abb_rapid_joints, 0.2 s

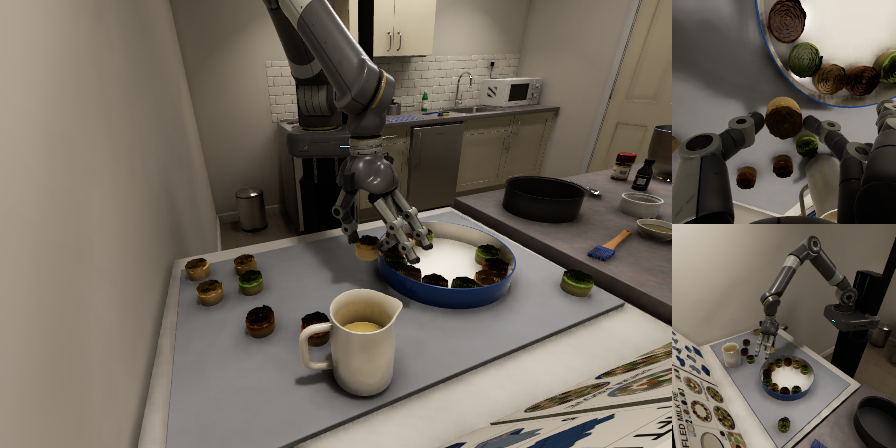R joints 13 42 38 100 -48 56 -32, 606 160 125, 2 3 -100, 54 84 3, 47, tips 0 -37 176, 30 113 166, 0 34 178, -30 114 166. Torso joints 859. Base. Camera 1183 153 435, -90 -9 -43, -8 100 -4
MoveAbsJ [12.9,42.1,38.4,100.1,-47.7,55.6,-31.6], vmax, fine, tool0;
g_MoveTo 47.5;
Set_thumb [0.0,-36.6,175.9];
Set_index [30.3,113.0,166.2];
Set_middle [0.0,34.2,178.0];
Set_ring [-30.3,113.9,165.6];
Set_torso [859.1];
Set_base [0.0,0.0,0.0];

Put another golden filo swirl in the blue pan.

MoveAbsJ [8.0,41.2,38.5,101.9,-47.2,54.5,-25.8], vmax, fine, tool0;
g_MoveTo 32.3;
Set_thumb [0.0,-34.2,175.7];
Set_index [30.3,112.9,166.3];
Set_middle [0.0,30.2,177.0];
Set_ring [-30.3,113.0,166.4];
Set_base [0.1,0.0,0.0];
